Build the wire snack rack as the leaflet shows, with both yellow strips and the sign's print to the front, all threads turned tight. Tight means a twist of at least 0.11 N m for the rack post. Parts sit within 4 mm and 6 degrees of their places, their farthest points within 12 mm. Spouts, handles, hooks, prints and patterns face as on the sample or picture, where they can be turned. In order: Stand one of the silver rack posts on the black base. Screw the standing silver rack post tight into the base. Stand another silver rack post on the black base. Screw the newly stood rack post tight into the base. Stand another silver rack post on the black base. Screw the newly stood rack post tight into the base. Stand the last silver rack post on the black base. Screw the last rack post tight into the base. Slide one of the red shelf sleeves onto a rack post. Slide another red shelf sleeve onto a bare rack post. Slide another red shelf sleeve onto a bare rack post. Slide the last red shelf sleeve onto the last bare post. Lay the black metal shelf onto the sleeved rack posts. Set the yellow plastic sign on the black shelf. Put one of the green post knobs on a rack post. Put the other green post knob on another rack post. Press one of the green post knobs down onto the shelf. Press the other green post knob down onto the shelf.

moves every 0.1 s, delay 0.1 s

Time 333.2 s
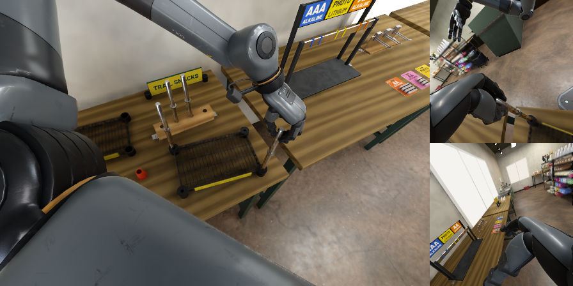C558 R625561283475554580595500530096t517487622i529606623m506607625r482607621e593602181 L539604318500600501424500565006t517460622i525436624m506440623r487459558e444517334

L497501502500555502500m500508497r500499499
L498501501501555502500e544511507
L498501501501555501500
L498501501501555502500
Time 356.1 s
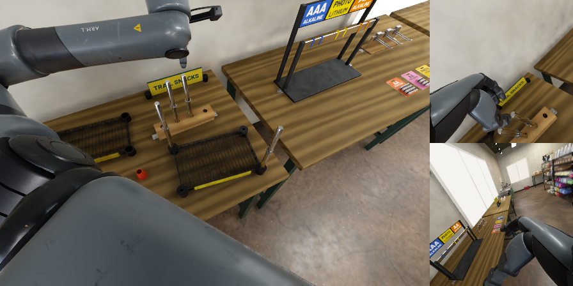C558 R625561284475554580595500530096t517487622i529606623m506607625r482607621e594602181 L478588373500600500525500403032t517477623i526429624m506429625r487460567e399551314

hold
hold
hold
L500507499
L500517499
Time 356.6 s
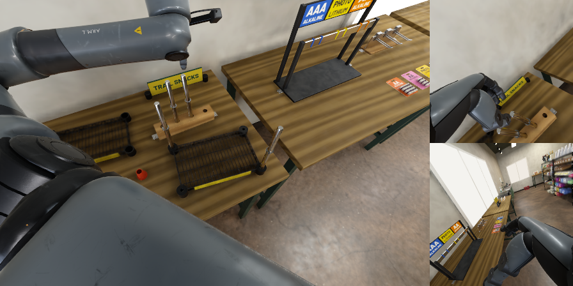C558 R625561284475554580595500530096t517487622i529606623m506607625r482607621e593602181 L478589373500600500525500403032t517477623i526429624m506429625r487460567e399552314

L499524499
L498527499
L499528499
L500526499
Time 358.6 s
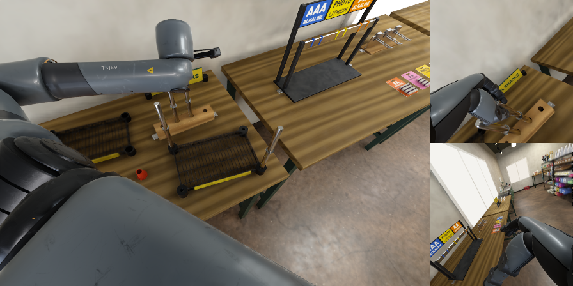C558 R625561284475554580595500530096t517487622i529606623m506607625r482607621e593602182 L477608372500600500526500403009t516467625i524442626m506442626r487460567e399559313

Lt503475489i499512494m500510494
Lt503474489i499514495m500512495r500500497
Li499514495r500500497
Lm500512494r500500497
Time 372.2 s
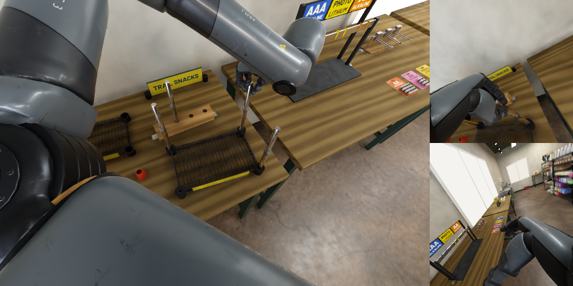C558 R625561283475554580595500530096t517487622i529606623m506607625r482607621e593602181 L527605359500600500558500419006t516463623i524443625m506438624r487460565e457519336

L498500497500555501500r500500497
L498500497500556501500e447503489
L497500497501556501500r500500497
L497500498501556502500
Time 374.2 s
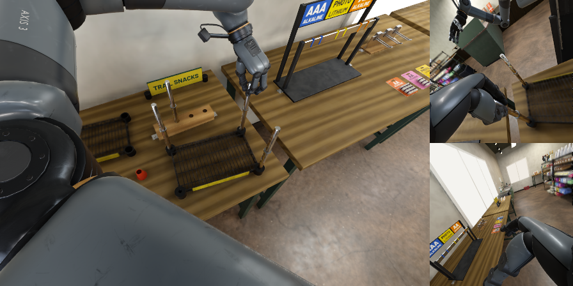C558 R625561283475554580595500530096t517487622i529606623m506607625r482607621e593602181 L525605358501600500438501579004t516462623i524445625m506438624r486457556e438533337

L499501500501555502500e548507506
L500501500501555502500e547502502
R499499498 L501501500502555503500
L501500500502555502500t502486495i500506497m500506497e535499498
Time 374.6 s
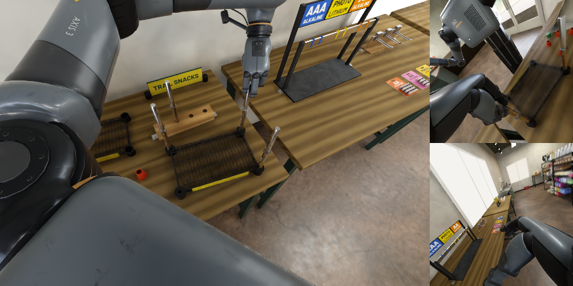C558 R625561284475554580595500530096t517487622i529606623m506607625r482607621e593602181 L526605359501600499525501597004t517463623i524446624m506440624r486457556e462538340

R499499499 L502500500502555502500t500498500i500501500m500501500e527490495
L502500499502545502500t499500500i500499500m500499500e518487495
R500499499 L501500499502525501500t500501500i500499500m500498500
L500500500502509500500t500501499i500498500m500497500
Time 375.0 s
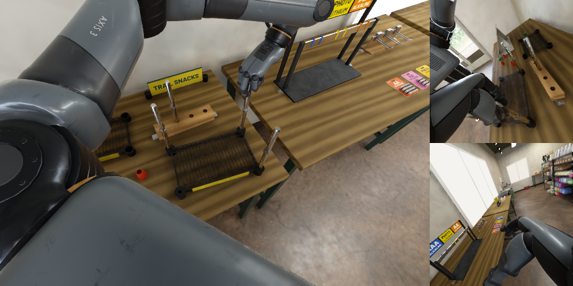C558 R625561284475554580595500530096t517487622i529606623m506607625r482607621e593602181 L526605359500600499581501558008t517466624i524445625m506439624r486457556e470535339

Lt499501499i500497500m500497500
Lt499504499i501491500m500496500r500501503
Lt499504500m500498500r500501505
Lt500503500m500500501r500501505
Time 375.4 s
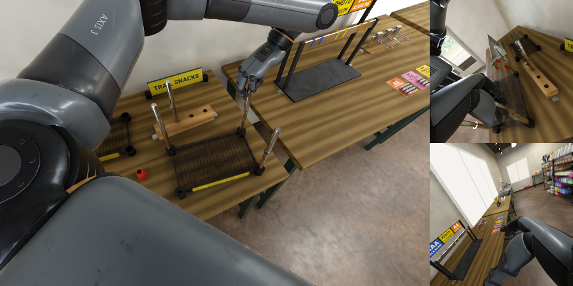C558 R625561283475554580595500530096t517487622i529606623m506607625r482607621e593602181 L526605359500600500583500555016t516469623i525439624m506435624r487458558e470534339

L500500499500490500500r500501505
L499500498500469500500m500501500r500501505e494501501
L498501499500452499500t500500501r500501504
L498500500499446499500r500501503e477498502
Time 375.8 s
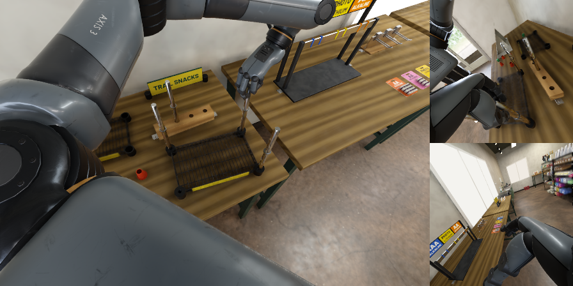C558 R625561284475554580595500530096t517487622i529606623m506607625r482607621e593602182 L526605359500600500571500571019t517471623i525435625m506435625r487459564e469535339

L498500500499444498500
L499499500500445498500e461493500
L499499499500445499500
L500499499499445498500e454487493
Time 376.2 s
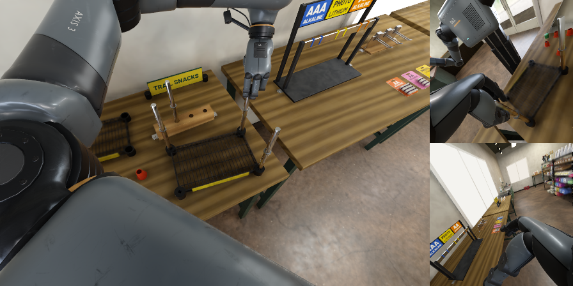C558 R625560283475554580595500530096t517487622i529606623m506607625r482607621e594602181 L526605359500600501487499599019t516471624i525435625m506436624r487460567e452532339

L500500499499445498500
L500499500500445498500e456482485
L500499500500447498500
L500498499500452498500e470478482
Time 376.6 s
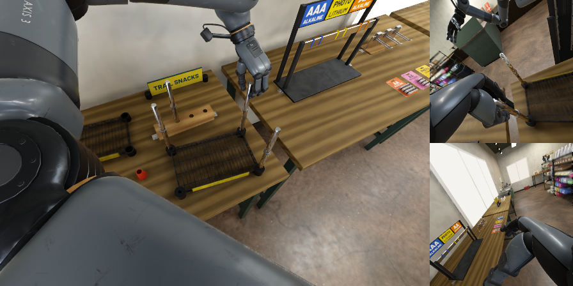C558 R625561283475554580595500530096t517487622i529606623m506607625r482607621e593602181 L526605358499600500425499566019t516471624i525435625m506436624r487460567e438527336

L501499499500456498500
L502499499500465498500
L503499498500474498500e498477489
L502500499501479498500
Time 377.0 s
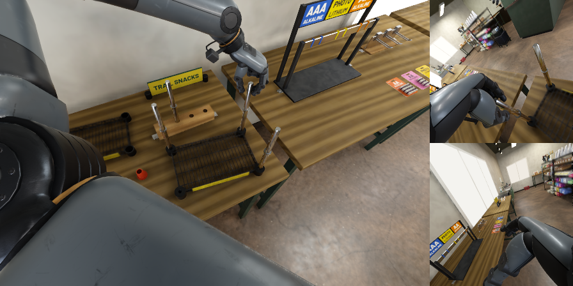C558 R625560284475554580595500530096t517487622i529606623m506607625r482607621e594602182 L526605358499600500400499507019t516471624i525435625m506436624r487460567e428518330

L501499499500480499500
L501500498499480499500e504485493
L500500498499478500500e492505499
L500501499500474500500e481524504
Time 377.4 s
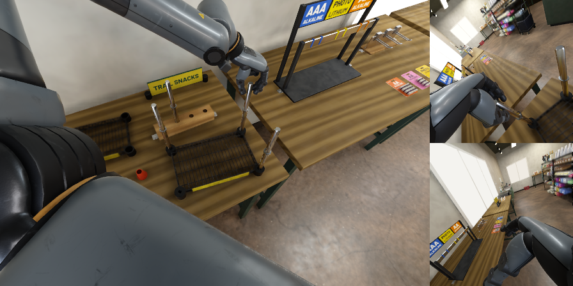C558 R625561283475554580595500530096t517487622i529606623m506607625r482607621e593602182 L526605358500600500403500476019t516471624i525435625m506436624r487460567e430509326

L499500502501471499500e481528505
L499499503501469498500e489526506
L500498502500462498500
L502499500499452499500
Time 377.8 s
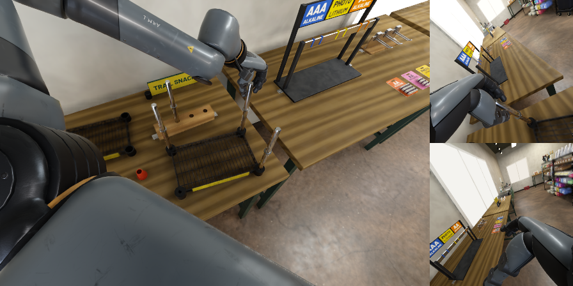C558 R625560283475554580595500530096t517487622i529606623m506607625r482607621e594602181 L526605358500600500425500434019t516471624i525435625m506436624r487460567e425521329

L503499500499447499500
L503500500500445499500e544497516
L502500500500445499500
L501500500500445499500t500497500i500501500m500501500e553497510
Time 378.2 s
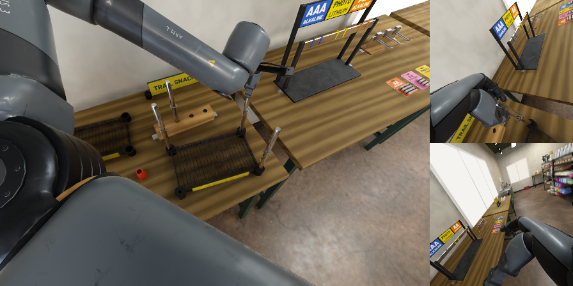C558 R625561284475554580595500530096t517487622i529606623m506607625r482607621e593602182 L527605358500600499483499401019t516471624i525435625m506436624r487460567e436521334

L501501500499445499500t500494500i500505500m500504500
L501500500499446500500t500494499e546504505
L500500499499464501500t500499499i500505500m500505500
L500500499499485501500i500505500m500505500
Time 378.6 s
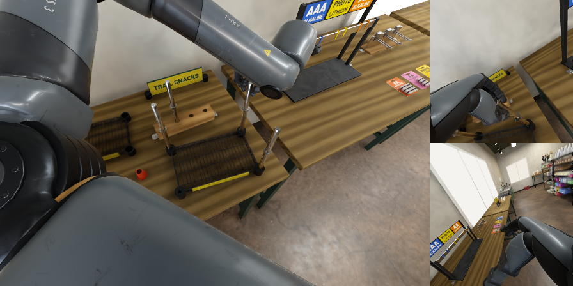C558 R625560283475554580595500530096t517487622i529606623m506607625r482607621e594602182 L527605359501600501560500420013t516468624i525439625m506439624r487460567e456522337

Li500505500m500499500
Lt501497499i500501499m500501499
Lt502487497i500504498m500505498r500500498
Lt502486496i500505497m500506497r500500497
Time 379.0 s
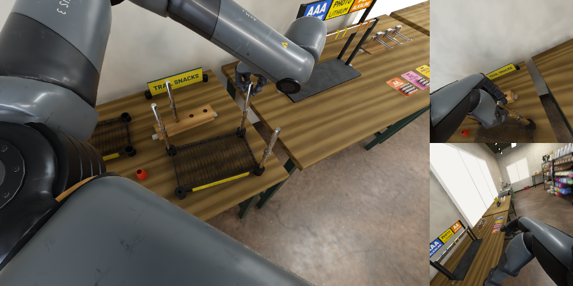C558 R625561283475554580595500530096t517487622i529606623m506607625r482607621e594602181 L527605358500600500570500429010t516468623i525442625m506440624r487460566e460522337

L500500500500502500500t501488497m500505498
L500499500500519500500t501487496i499507498m500506497r500500497
L500499500501540500500t502485495i499509497m500508497r500500497e470493497
L499499500501551501500t502484494r500500497
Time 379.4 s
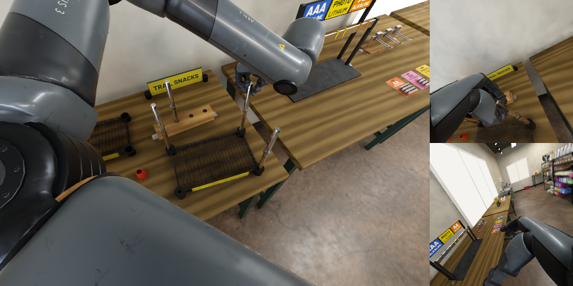C558 R625561283475554580595500530096t517487622i529606623m506607625r482607621e593602181 L527605358500600500562500421007t517465623i525442624m506441624r487460563e457522337

L499499500501554501500t502481493i499510497m500509496r500500497
L500500500501555501500t502478492i499511496m500510495e450500489
L500500500501554501500t502477491m500511495r500499497
L499500500500555501500
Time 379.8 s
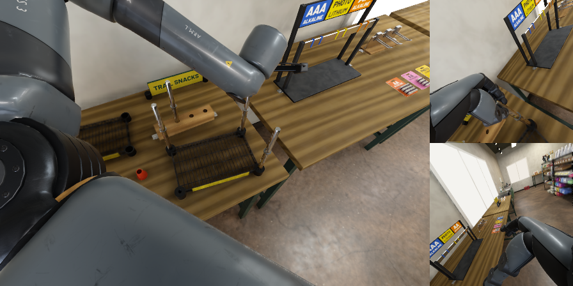C558 R625561283475554580595500530096t517487622i529606623m506607625r482607621e593602182 L527605358499600500478500402006t517465623i524443624m506442624r487460559e434521333

L499500500500555501500e464500484
L499500500500547500500m500511494r500499499
L500500500500538500500e493489492
L500500500500533500500
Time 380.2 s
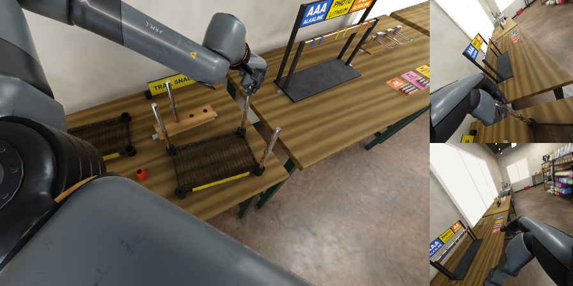C558 R625560283475554580595500530096t517487622i529606623m506607625r482607621e594602181 L527605357499600500422499437006t517464623i524442624m506442624r487459557e424521328

L500500500500531500500
L500500501501528501500
L500500501501525501500e505504504
L500500501501524501500e497519507
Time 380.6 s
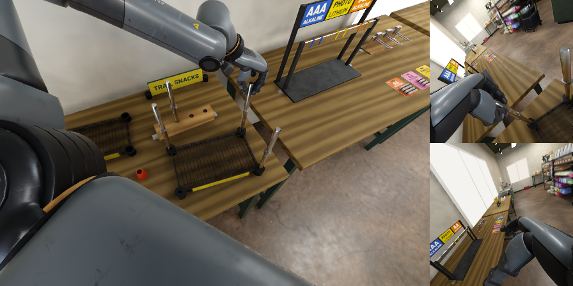C558 R625561283475554580595500530096t517487622i529606623m506607625r482607621e593602182 L526605358500600500401500483006t517465623i524443624m506442624r487458557e427516328

L499500501500526501500
L498501501500532502500
L499501500500539502500
L499501500500544502500
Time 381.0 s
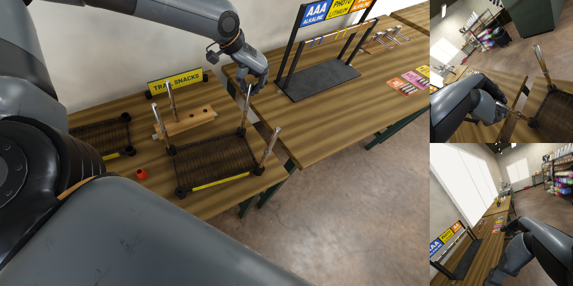C558 R625560283475554580595500530096t517487622i529606623m506607625r482607621e594602182 L527605358500600500402500519006t517464623i524442624m506442624r487458557e428523331

L498501500500550502500e532519517
L498501500500554502500
L499501500500555502500
L499501499500555502500e547514510
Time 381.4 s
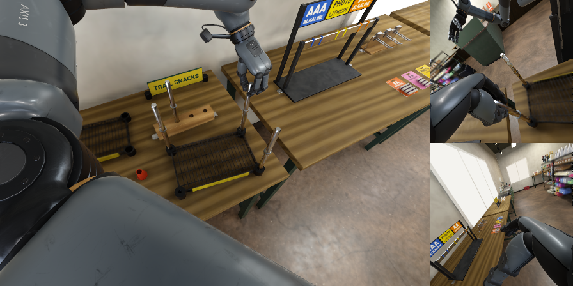C558 R625561283475554580595500530096t517487622i529606623m506607625r482607621e593602181 L526605358501600500447500585006t517465623i524443624m506442624r487458557e444533339

R499500500 L498501499501555502500
L498501499501555503500e543506502
R499499499 L498501499501555503500
R499499498 L498500499501554502500t501487496i500506498m500506497e530501498
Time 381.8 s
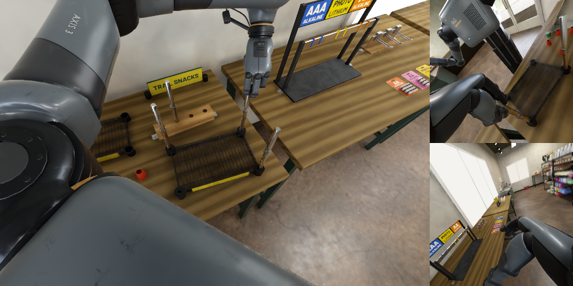C558 R625561284475554580595500530096t517487622i529606623m506607625r482607621e593602181 L526605358501600500525500597006t516465623i524443624m506442624r487458557e462537340

L498500499501555502500t500499500i500501500m500501500e524497497
L498500499502545502500t500501500i500499500m500499500e516488496
L498500499501525502500i500498500m500498500
L499500499501509501500t500500499i500497500m500497500
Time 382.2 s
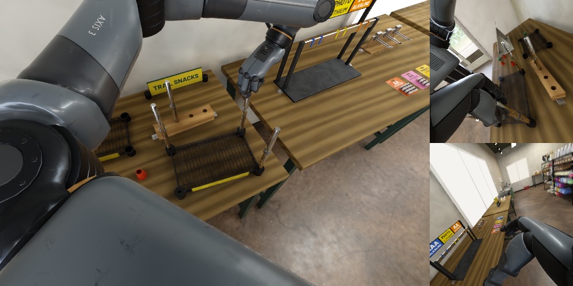C558 R625561284475554580595500530096t517487622i529606623m506607625r482607621e593602181 L526605358501600499579500561009t517468624i524443624m506442624r487458557e469534339

Lt499500499i500497500m500496500
Lt499501499i500496500
hold
hold
